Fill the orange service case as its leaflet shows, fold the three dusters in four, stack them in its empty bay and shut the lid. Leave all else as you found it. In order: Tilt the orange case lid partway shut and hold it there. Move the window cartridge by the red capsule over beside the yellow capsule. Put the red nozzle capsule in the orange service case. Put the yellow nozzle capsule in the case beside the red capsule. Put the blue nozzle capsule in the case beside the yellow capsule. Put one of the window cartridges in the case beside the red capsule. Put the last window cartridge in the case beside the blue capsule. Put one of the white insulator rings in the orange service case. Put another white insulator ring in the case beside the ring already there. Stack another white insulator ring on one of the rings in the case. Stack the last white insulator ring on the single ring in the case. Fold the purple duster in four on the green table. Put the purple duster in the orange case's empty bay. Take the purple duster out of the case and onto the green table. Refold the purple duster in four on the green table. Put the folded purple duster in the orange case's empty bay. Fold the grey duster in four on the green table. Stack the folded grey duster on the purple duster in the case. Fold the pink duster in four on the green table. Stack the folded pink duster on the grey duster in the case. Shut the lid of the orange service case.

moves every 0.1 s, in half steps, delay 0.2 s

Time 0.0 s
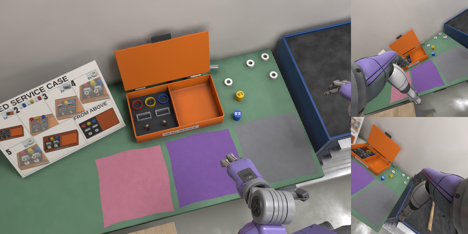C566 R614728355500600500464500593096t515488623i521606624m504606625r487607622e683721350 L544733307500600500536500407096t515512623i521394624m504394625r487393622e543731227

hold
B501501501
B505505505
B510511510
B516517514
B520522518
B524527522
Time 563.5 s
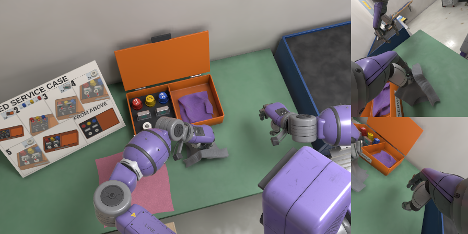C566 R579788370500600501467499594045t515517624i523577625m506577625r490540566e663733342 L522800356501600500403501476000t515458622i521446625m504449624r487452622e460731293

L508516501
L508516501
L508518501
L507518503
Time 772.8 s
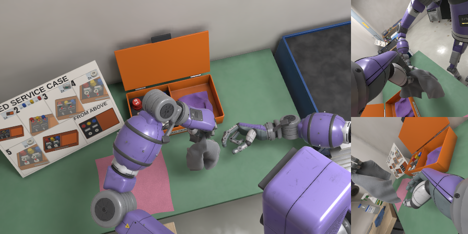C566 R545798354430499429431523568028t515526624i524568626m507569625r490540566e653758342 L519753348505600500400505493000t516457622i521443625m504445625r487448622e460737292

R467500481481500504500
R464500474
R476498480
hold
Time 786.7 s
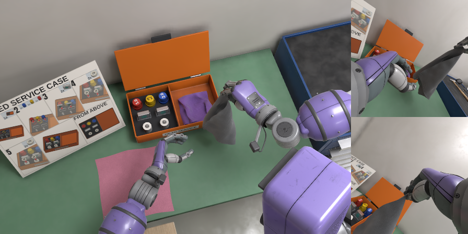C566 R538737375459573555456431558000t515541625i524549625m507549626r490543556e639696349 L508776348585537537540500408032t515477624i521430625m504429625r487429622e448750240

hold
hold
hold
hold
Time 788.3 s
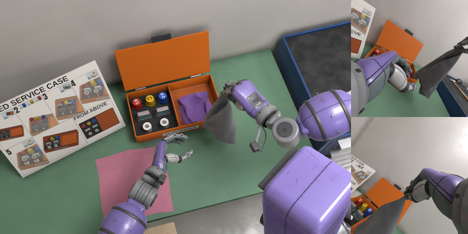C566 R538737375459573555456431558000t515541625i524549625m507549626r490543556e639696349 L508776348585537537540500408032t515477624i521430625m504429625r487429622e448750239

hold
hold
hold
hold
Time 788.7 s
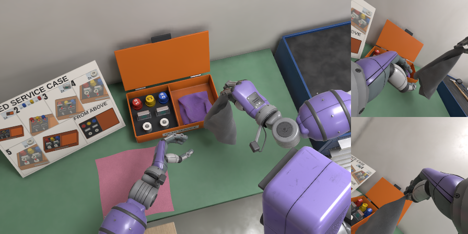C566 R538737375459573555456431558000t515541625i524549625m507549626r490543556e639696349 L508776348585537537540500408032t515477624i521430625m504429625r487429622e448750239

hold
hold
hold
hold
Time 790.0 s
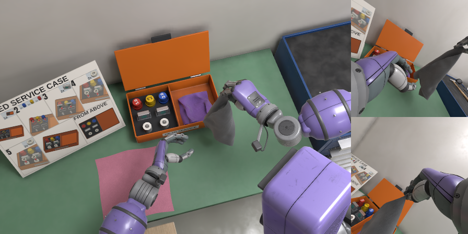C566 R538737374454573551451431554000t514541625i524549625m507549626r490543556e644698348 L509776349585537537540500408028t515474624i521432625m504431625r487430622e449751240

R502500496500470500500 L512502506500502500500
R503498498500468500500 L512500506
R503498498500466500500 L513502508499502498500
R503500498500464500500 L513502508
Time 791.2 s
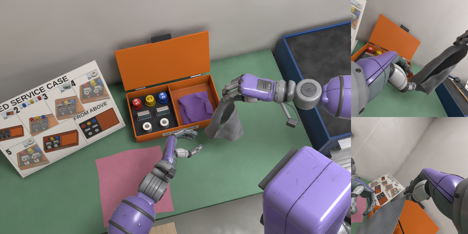C566 R538736371432572512429431512000t514541625i524548625m507549626r490543556e658709343 L516777353586537535538500407030t515476624i521431625m504431625r487430622e451758246

R499500498498482501500 L505502504500502500500
R499498498498490501500e495510506 L504500502
hold
hold
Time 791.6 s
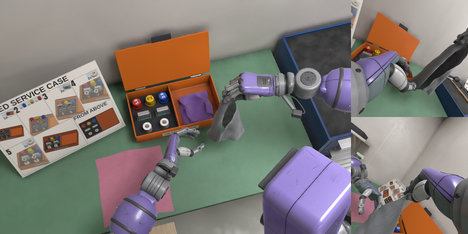C566 R538736370431572502428431501000t514541625i524548625m507549626r490543556e657711345 L518777353586537534537500407030t515476624i521431625m504431625r487430622e451759248

hold
hold
hold
hold
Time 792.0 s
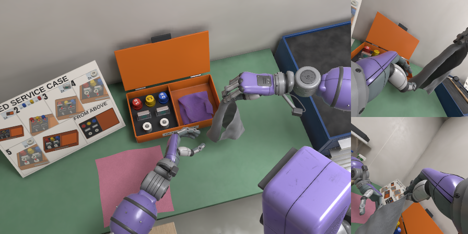C566 R538736370431572502428431501000t514541625i524548625m507549626r490543556e657712345 L518777353586537534537500407030t515476624i521431625m504431625r487430622e451760248

hold
hold
hold
hold
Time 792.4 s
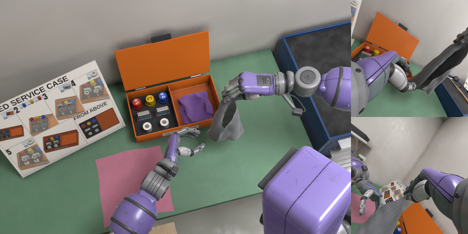C566 R538736370431572502428431501000t514541625i524548625m507549626r490543556e657712345 L518777353586537534537500407030t515476624i521431625m504431625r487430622e451760248

hold
hold
hold
hold
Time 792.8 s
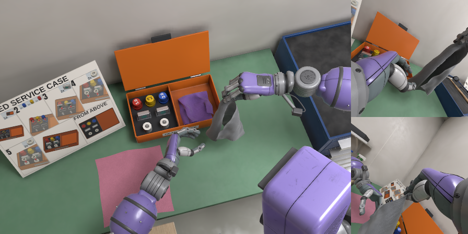C566 R538736370431572502428431501000t514541625i524548625m507549626r490543556e657712345 L518777353586537534537500407030t515476624i521431625m504431625r487430622e451760248

hold
hold
L515498497500490507500i500501500r500501500
L529496496502478513500t500498500m500501500
L532494497504472517500t500493499i500504499m500502499
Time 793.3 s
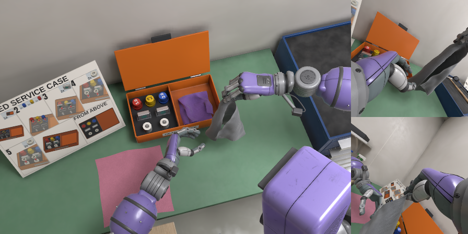C566 R538736370431572502428431501000t514541625i524548625m507549626r490543556e657712345 L520777353584540538540501409030t515476624i521431625m504431625r487431622e453762247

L530492498504470517500t500499500i500501500m500501500
L530494498504472517500i500499500e554568518
L533496499504474517500m500499501e555562525
L533500501504480512500
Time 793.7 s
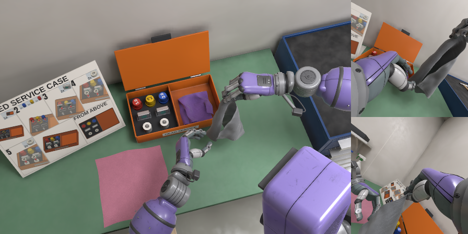C566 R538736370431572502428431501000t514541625i524548625m507549626r490543556e657712345 L526776353569548555558510419026t515474624i521432625m504432625r487431622e463778248

L532506504501486509500
L529510506501492504500
L527514508
L526516509
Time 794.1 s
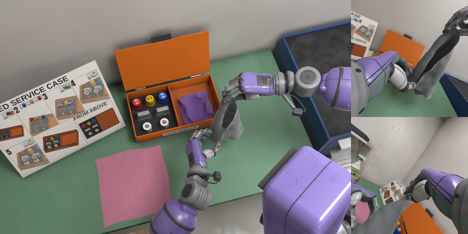C566 R538736370431572502428431501000t514541625i524548625m507549626r490543556e657712345 L531777354561550561564514425028t515475624i521431625m504432626r487431622e473788253

L523516508
L515510507
hold
hold
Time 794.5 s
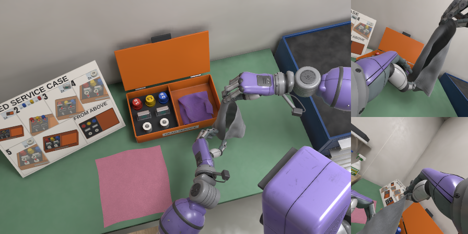C566 R538736370431572502428431501000t514541625i524548625m507549626r490543556e657712345 L535780356561550561564514425028t515475624i521431625m504432626r487431622e478791255

hold
hold
hold
hold
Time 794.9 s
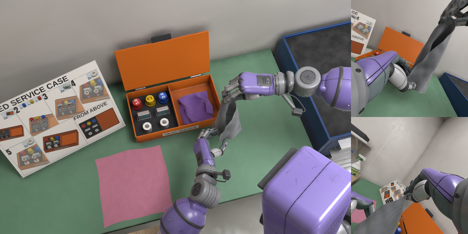C566 R538736370431572502428431501000t514541625i524548625m507549626r490543556e657712345 L536780356561550561564514425028t515475624i521431625m504432626r487431622e478791255

hold
hold
hold
hold
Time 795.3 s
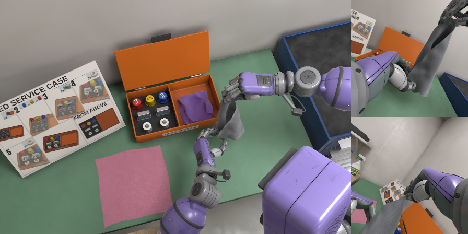C566 R538736370431572502428431501000t514541625i524548625m507549626r490543556e657712345 L535780356561550561564514425028t515475624i521431625m504432626r487431622e478791255

hold
hold
hold
hold
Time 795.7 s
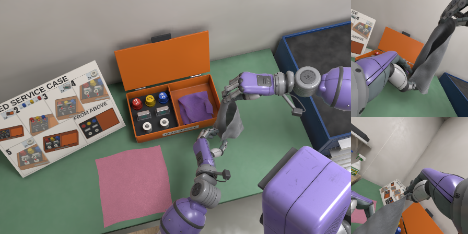C566 R538736370431572502428431501000t514541625i524548625m507549626r490543556e657712345 L535780356561550561564514425028t515475624i521431625m504432626r487431622e478791255

hold
hold
hold
hold
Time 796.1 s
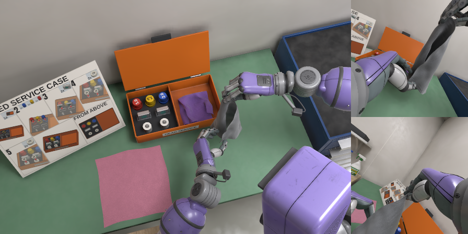C566 R538736370431572502428431501000t514541625i524548625m507549626r490543556e657712345 L535780356561550561564514425028t515475624i521431625m504432626r487431622e478791255

hold
hold
hold
hold
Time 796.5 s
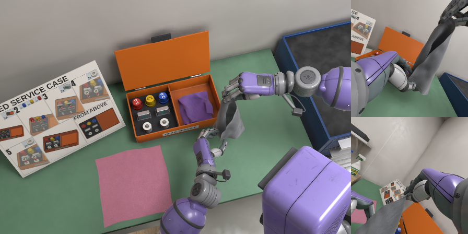C566 R538736370431572502428431501000t514541625i524548625m507549626r490543556e657712345 L535780356561550561564514425028t515475624i521431625m504432626r487431622e478791255

hold
hold
hold
hold
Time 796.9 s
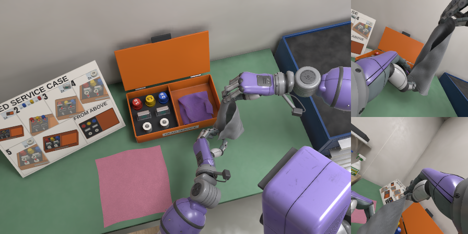C566 R538736370431572502428431501000t514541625i524548625m507549626r490543556e657712345 L535780356561550561564514425028t515475624i521431625m504432626r487431622e478791255

hold
hold
hold
hold
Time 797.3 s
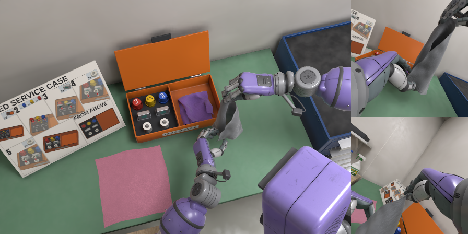C566 R538736370431572502428431501000t514541625i524548625m507549626r490543556e657712345 L535780356561550561564514425028t515475624i521431625m504432626r487431622e478791255

hold
hold
hold
hold
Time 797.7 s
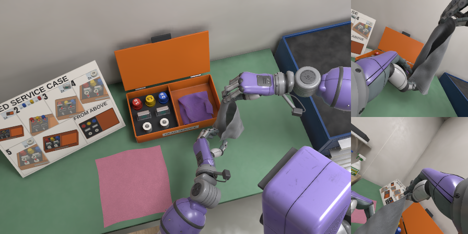C566 R538736370431572502428431501000t514541625i524548625m507549626r490543556e657712345 L535780356561550561564514425028t515475624i521431625m504432626r487431622e478791255

L500486493
L500476486
L499482488
L501494494
hold
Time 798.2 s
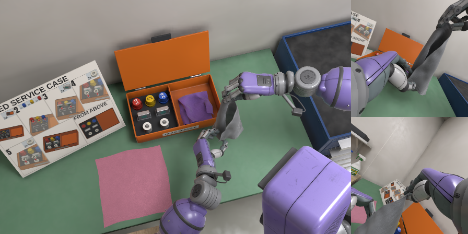C566 R538736370431572502428431501000t514541625i524548625m507549626r490543556e657712345 L535777354561550562564514425028t515475624i521431625m504432626r487431622e477791255

L500500500
hold
hold
hold
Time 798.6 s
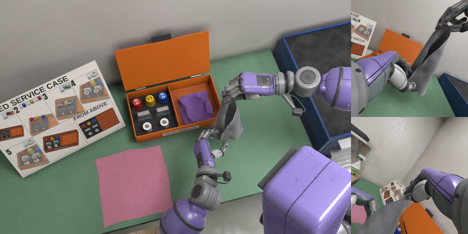C566 R538736370431572502428431501000t514541625i524548625m507549626r490543556e657712345 L535776354561550561564514425028t515475624i521431625m504432626r487431622e477791255

hold
hold
hold
hold
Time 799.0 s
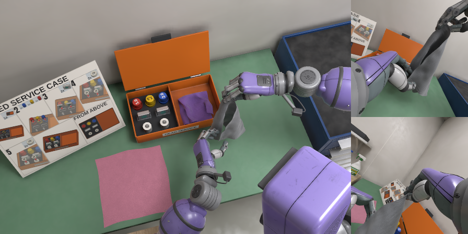C566 R538736370431572502428431501000t514541625i524548625m507549626r490543556e657712345 L535776354561550561564514425028t515475624i521431625m504432626r487431622e477791255

hold
hold
hold
hold
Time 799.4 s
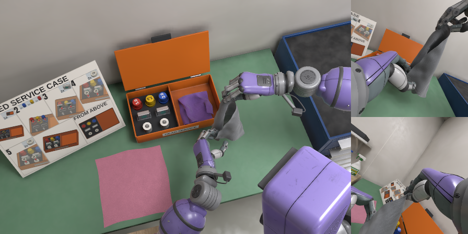C566 R538736370431572502428431501000t514541625i524548625m507549626r490543556e657712345 L535776354561550561564514425028t515475624i521431625m504432626r487431622e477791255

hold
hold
hold
hold
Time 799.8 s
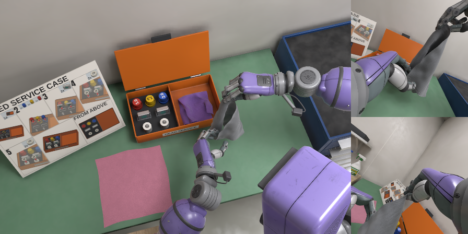C566 R538736370431572502428431501000t514541625i524548625m507549626r490543556e657712345 L535776354561550561564514425028t515475624i521431625m504432626r487431622e477791255

hold
hold
hold
hold
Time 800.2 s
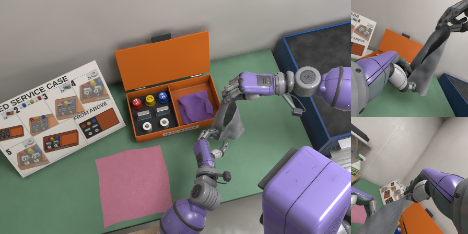C566 R538736370431572502428431501000t514541625i524548625m507549626r490543556e657712345 L535776354561550561564514425028t515475624i521431625m504432626r487431622e477791255

hold
hold
hold
hold
hold
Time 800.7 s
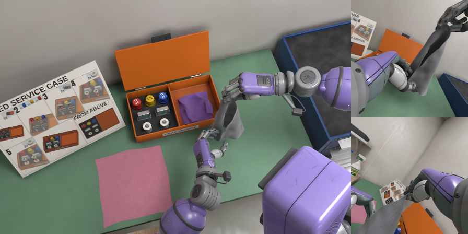C566 R538736370431572502428431501000t514541625i524548625m507549626r490543556e657712345 L535776354561550561564514425028t515475624i521431625m504432626r487431622e477791255

hold
hold
hold
hold
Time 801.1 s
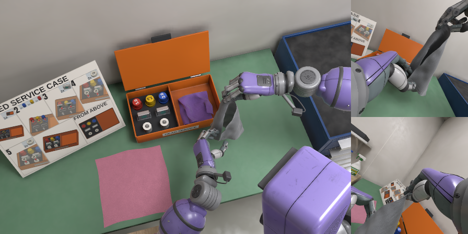C566 R538736370431572502428431501000t514541625i524548625m507549626r490543556e657712345 L535776354561550561564514425028t515475624i521431625m504432626r487431622e477791255

hold
hold
hold
hold
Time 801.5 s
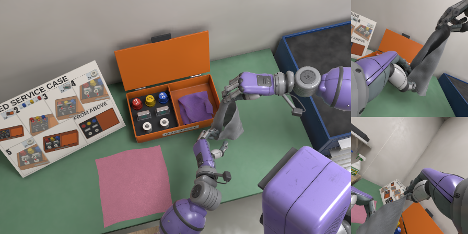C566 R538736370431572502428431501000t514541625i524548625m507549626r490543556e657712345 L535776354561550561564514425028t515475624i521431625m504432626r487431622e477791255

hold
hold
hold
hold
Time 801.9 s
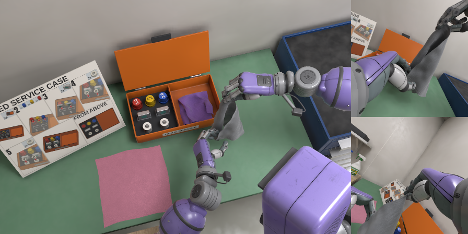C566 R538736370431572502428431501000t514541625i524548625m507549626r490543556e657712345 L535776354561550561564514425028t515475624i521431625m504432626r487431622e477791255

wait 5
L504508509
L506516515e506502508
L506514513
hold
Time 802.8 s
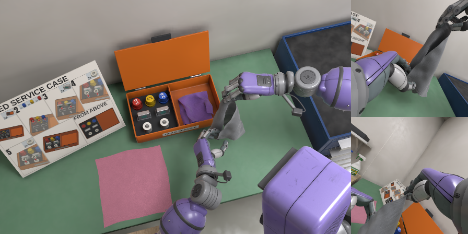C566 R538736370431572502428431501000t514541625i524548625m507549626r490543556e657712345 L536778355561550561564514425028t515475624i521431625m504432626r487431622e478791256

L500500500
hold
hold
hold
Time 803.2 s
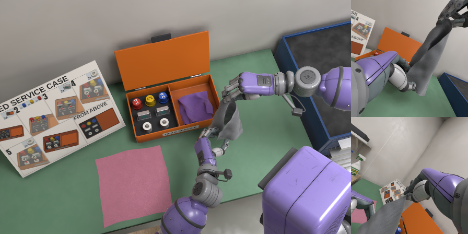C566 R538736370431572502428431501000t514541625i524548625m507549626r490543556e657712345 L536779356561550561564514425028t515475624i521431625m504432626r487431622e478791256

Lt500499500i500501500m500502499r500502500
Lt500496500i500504500m500506499r500505500
Lm500505500r500505500
Lt500496500i500504500m500504500r500505500
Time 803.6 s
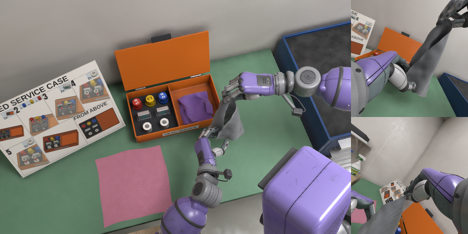C566 R538736370431572502428431501000t514541625i524548625m507549626r490543556e657712345 L536779356561550561564514425025t515473624i521433625m504434625r487433622e478791256

Lt500497500i500504500m500504500r500505500
Lt500497500i500504500m500505500r500505500
Lt500497500i500504500r500505500
Lt500497500i500504500m500505500r500505500
